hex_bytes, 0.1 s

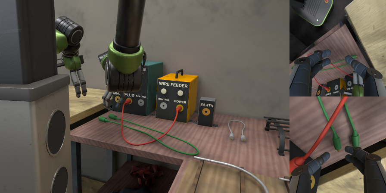R -141 306 1059, -18 98 7, -71 -9 -70, 35, tips 0 -27 144, 12 25 147, -12 25 147. L -243 194 860, 18 98 10, -47 0 88, 33, tips 0 26 145, 12 -24 147, -12 -24 147. Base. Camera 1219, 1 23 97, 100 -4 0

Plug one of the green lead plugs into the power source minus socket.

80E8018057F28107C2BAE80080580D800800800800800800800800800800800800BD4800800800800800800800800800800800800
